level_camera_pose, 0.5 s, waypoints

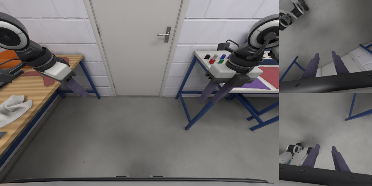R 300 325 250, 0 100 0, 100 0 0, 45. L -271 315 287, 9 98 18, -91 0 42, 45. Base. Head 0 48. Camera 1327, 0 74 67, 100 0 0
R575581313500600500600500500045 L432579322509598518409500542045 B500500500 E500500

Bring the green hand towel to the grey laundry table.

B506500516
